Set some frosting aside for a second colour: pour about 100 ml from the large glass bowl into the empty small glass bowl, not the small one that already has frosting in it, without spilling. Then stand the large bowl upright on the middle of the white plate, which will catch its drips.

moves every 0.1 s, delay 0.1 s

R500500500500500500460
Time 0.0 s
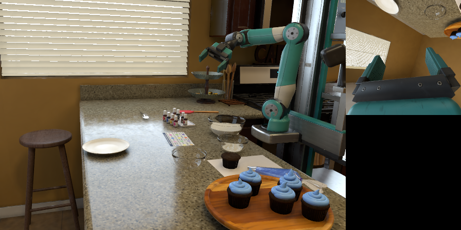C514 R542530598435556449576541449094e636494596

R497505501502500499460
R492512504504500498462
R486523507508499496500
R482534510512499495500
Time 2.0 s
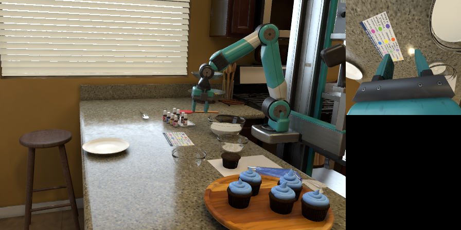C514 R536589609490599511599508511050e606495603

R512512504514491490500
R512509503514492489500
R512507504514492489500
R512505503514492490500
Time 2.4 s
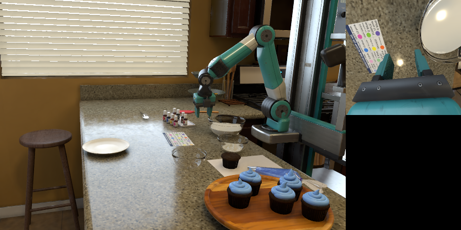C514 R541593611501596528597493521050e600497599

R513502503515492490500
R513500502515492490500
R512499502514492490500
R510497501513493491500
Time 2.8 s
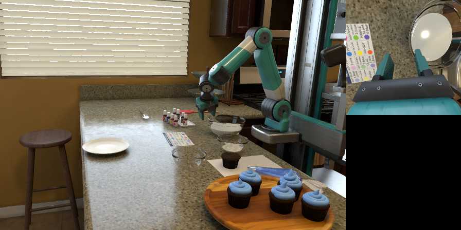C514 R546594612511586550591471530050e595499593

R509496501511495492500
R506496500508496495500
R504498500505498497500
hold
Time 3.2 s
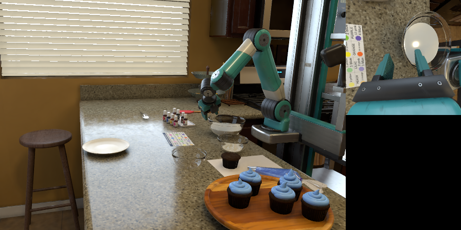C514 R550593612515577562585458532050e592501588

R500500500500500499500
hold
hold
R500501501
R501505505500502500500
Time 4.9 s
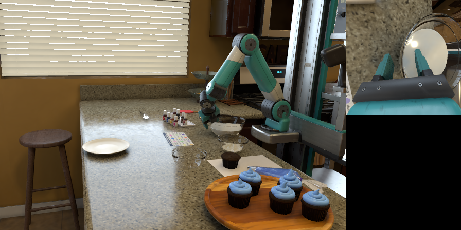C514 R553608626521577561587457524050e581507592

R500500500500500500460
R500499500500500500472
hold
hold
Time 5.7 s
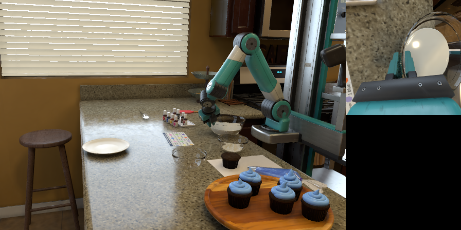C514 R553607626519577560588459524011e582506592

R500468499
R501466498
R501468499
R501476500
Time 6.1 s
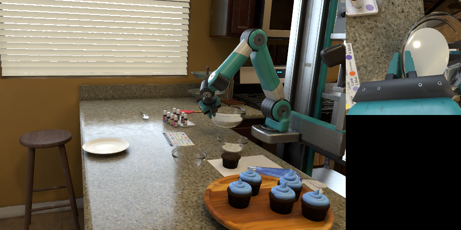C514 R553595626520577560588458524011e590501594

R500482500
R501490500
hold
R501498499501500497500
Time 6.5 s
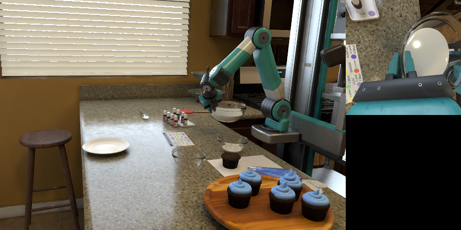C514 R553589626520577560588459524011e594499595

R500498499501500496500
hold
hold
R499497490501498497500
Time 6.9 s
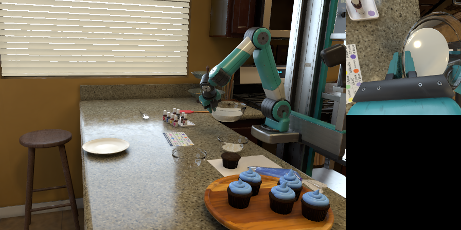C514 R553589626520577560587458524011e594500594

R496495479500495498500
R492493465498491499500
R490493456497488500500
R488492447497487500500
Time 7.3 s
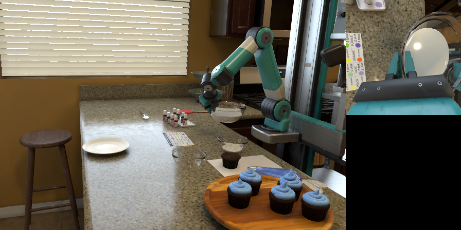C514 R550588616514579560586460533011e596499592

R487491443497486500500
R487491443496485501500
R487492442496485501500
R487492441496485501500
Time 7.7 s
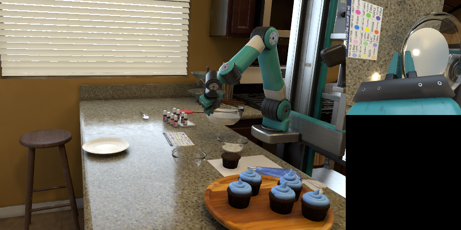C514 R544585593498583556579466552011e599499585

R487492442497485501500
R488491441497485502500
R487491442497485501500
R487491441496485501500
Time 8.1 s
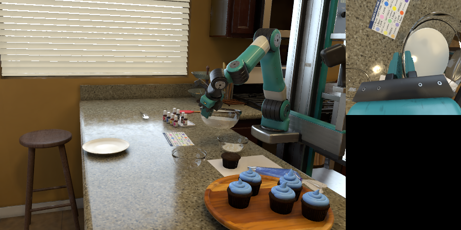C514 R538582568483585549567474569011e600501577

R488491442495484501500
R489491441494484501500
R489492442493484500500
R489491440492484499500
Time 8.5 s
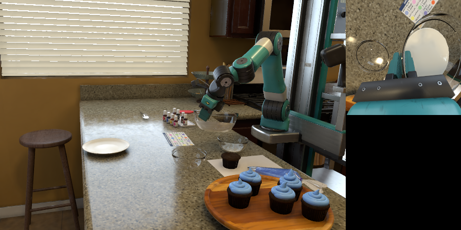C514 R534580547472588538553482583011e599505569

R490490440491483499500
R491491440491483500500
R491491441491483500500
R491490441491483499500
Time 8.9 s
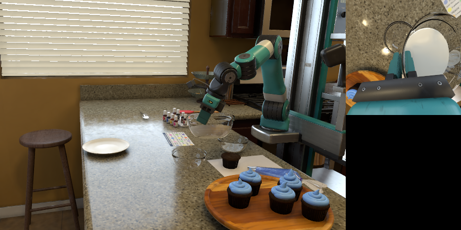C514 R529577522465592517532496595011e598508563

R490489441491483499500
R490489442490483500500
R489489444488485501500
R486487460486491500500
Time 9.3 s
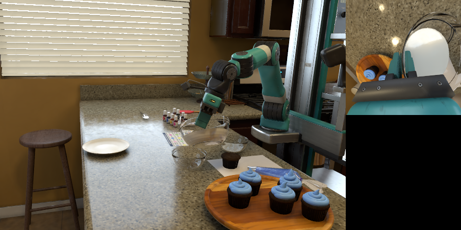C514 R524574494463593490506513599011e593514557

R484486476485498499500
R484486493483504498500
R487487505484508497500
R487487512484510497500
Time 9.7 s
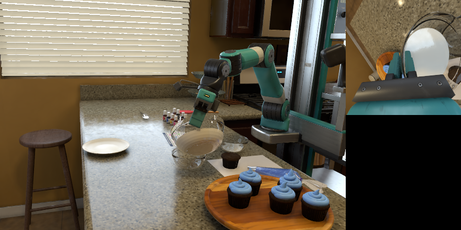C514 R519571485464588470504534594011e588517558

R488488513484510498500
R488489514483510499500
R489489515483510499500
R491488515483510499500
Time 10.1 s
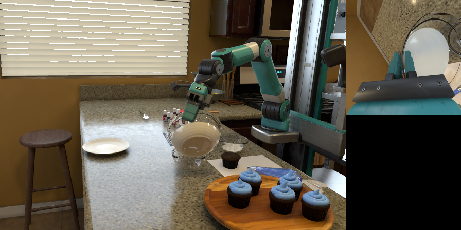C514 R513567490460578452519558579011e587512566

R492486516483510499500
R492485517483510500500
R492485519483510501500
R494485521483511502500
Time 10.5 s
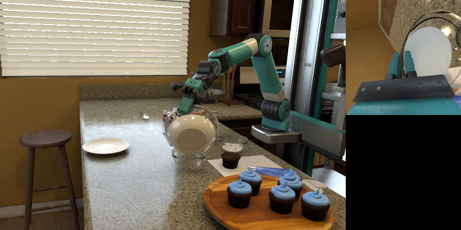C514 R509562497451564441528576559011e589507574

R495487522482511503500
R497485523483511503500
R498486523485510502500
R499487518489507501500
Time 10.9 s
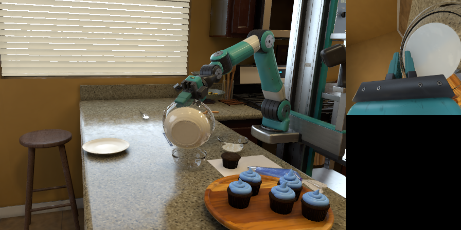C514 R507558504440549436531587538011e593503580

R499493512492505500500
R500495506
hold
R500497500499500500500
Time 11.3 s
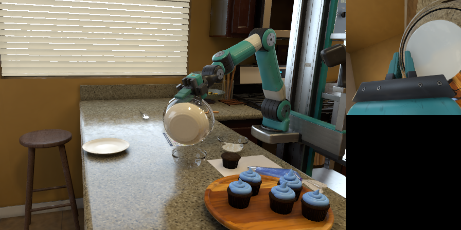C514 R507555510435541436532591525011e596501583

hold
hold
R502497503496502500500
R502497509494503500500
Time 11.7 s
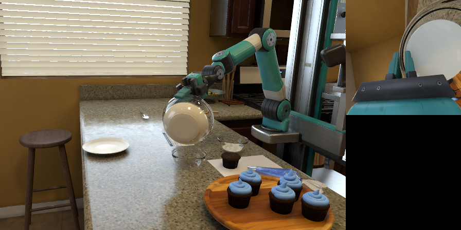C514 R507555510434540436532591525011e596501583

R503496515491506500500
R504495518489507500500
R505495518487508500500
R504495518488507500500
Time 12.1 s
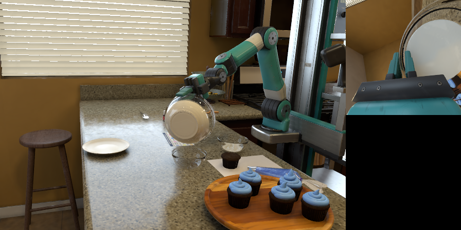C514 R508554515430533437533594512011e598499585

R504495513490505501500
R502497509493504500500
R501498505495503500500
hold
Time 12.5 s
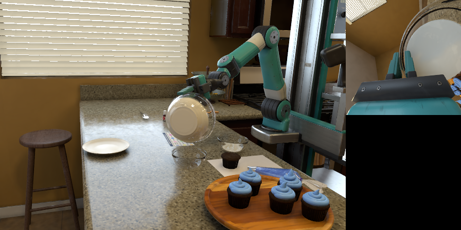C514 R509554521424524440532595497011e601498587

hold
hold
hold
hold
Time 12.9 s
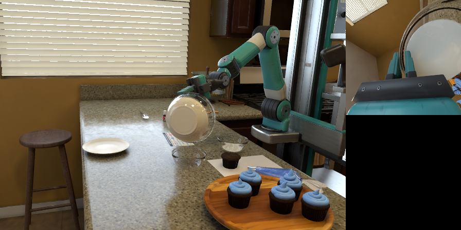C514 R509554521423523441532595496011e601498587

hold
hold
hold
hold
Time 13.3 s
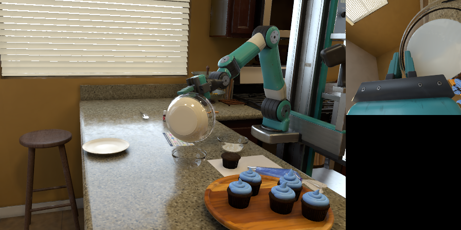C514 R509553521423523440532595496011e601498587

hold
hold
hold
hold
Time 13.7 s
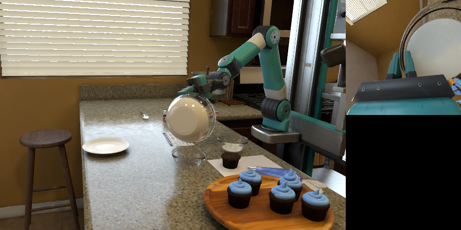C514 R509554521424524440532595496011e601498587

hold
hold
hold
hold
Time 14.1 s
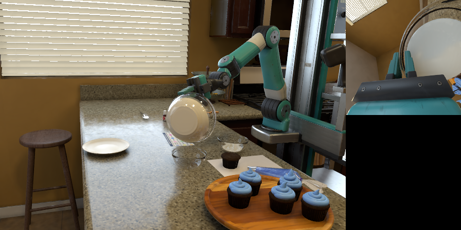C514 R509553521424524440532595496011e601498587

hold
hold
hold
hold
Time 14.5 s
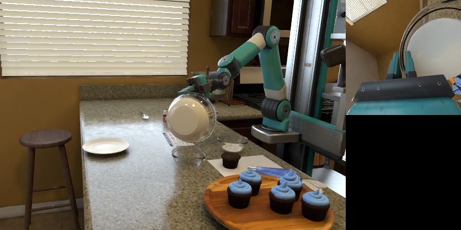C514 R509553521424524440533594496011e601498587

hold
hold
hold
hold
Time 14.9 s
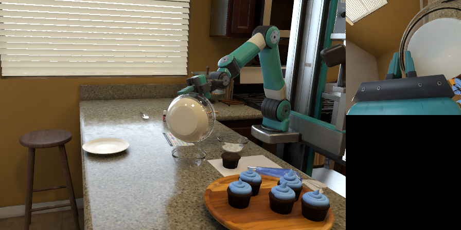C514 R509553521423523440532595496011e601498587

hold
hold
hold
hold
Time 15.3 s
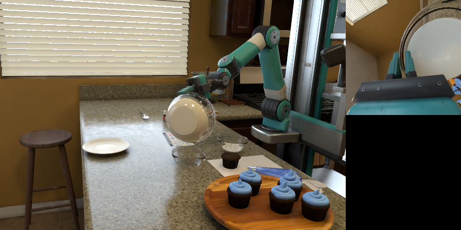C514 R509553521423524440532595496011e601498587

hold
hold
hold
hold
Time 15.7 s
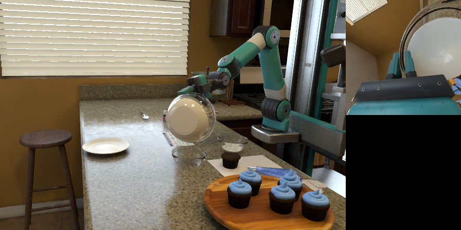C514 R509553521423523440532595496011e601498587

hold
hold
hold
hold
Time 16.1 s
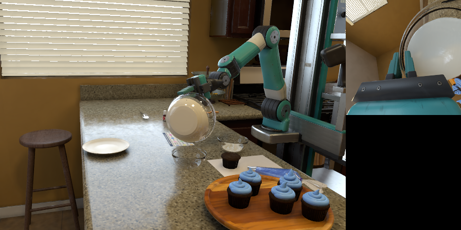C514 R509553521423523440532595496011e601498587

hold
hold
hold
hold
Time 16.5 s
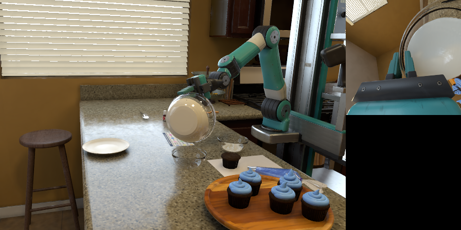C514 R509553521423523440532595496011e601498587

hold
hold
R502498504496500501500
R503498507494500502500
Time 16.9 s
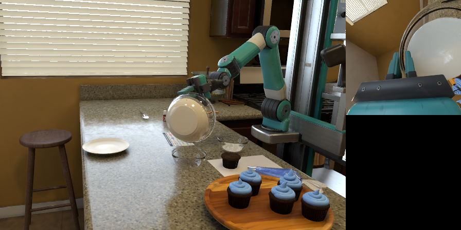C514 R509553521423523440532595496011e601498587

R505498511491500503500
R506498513490500503500
R505498513491500503500
R504498509493500502500
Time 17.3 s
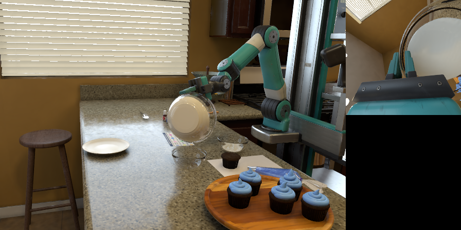C514 R511553526423514438528595486011e601498589

hold
R501498501
hold
R500498500497500501500
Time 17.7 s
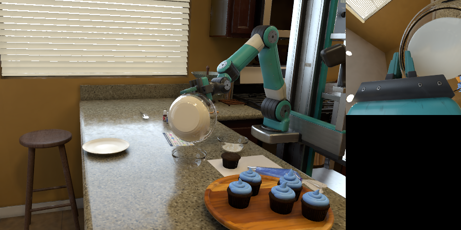C514 R512553527422511438527595483011e601498590

hold
R500497501
hold
hold
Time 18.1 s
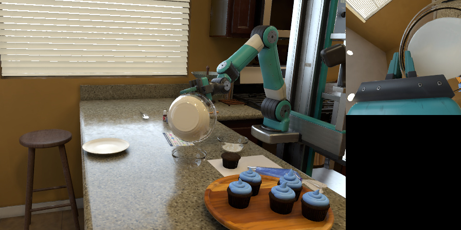C514 R512553528422509438526595482011e600498590

hold
hold
hold
hold
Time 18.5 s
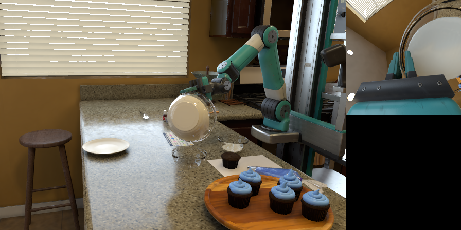C514 R512553528422509438525595482011e600498590

hold
hold
hold
hold
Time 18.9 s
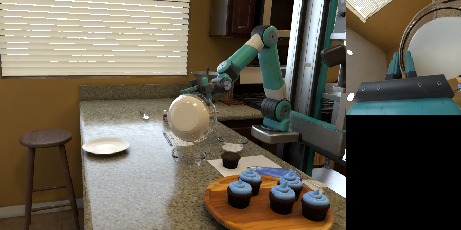C514 R512553527422509438526595482011e600498590

hold
hold
R501498500498500500500
hold
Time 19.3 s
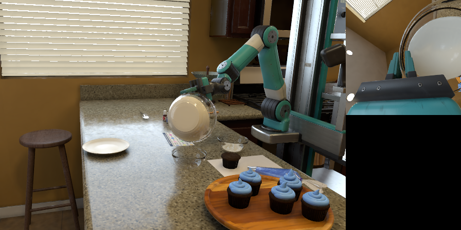C514 R512553527422510438526595482011e600498590

R500498500
R500497500
hold
hold
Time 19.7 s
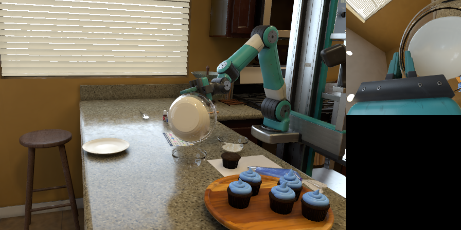C514 R512554527422510438526595482011e600498590

hold
hold
hold
hold
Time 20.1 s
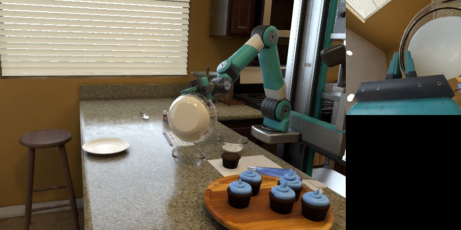C514 R512553527422510438526595482011e600498590

R502499504495500501500
R504499508493500503500
R504500510491500503500
R504499509492500503500
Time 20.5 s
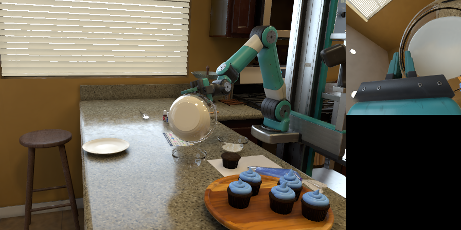C514 R513554530422505437524595478011e600498590

R502499506494500501500
hold
hold
hold
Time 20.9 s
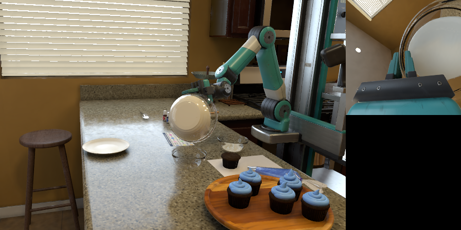C514 R513554532422501437523594474011e598498591

hold
R501497500
hold
R501497499497500501500
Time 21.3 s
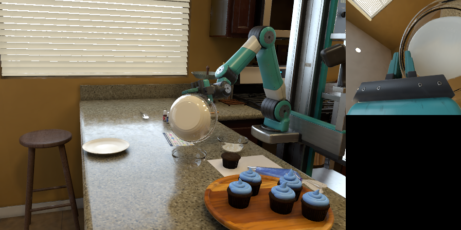C514 R513554531422501437523594474011e598498591

hold
hold
hold
hold
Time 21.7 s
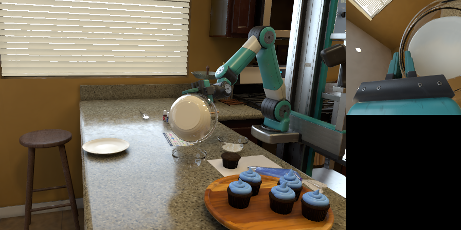C514 R514554531422501437522594473011e598499591

hold
hold
hold
R500497501
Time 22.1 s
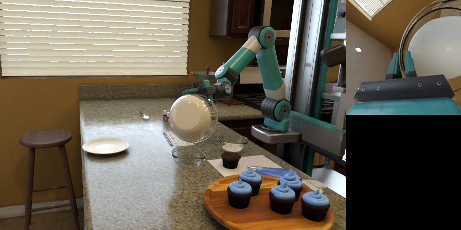C514 R514554531422501437522594473011e598499591

hold
hold
R501498499497500500500
hold
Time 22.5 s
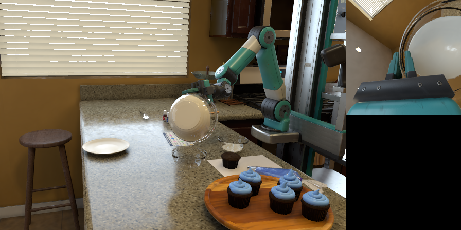C514 R514554531422500437522594473011e598499591

hold
hold
hold
hold
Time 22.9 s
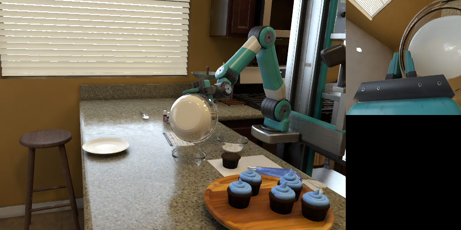C514 R514554531423500437523593473011e598499591

hold
hold
R500497501
hold
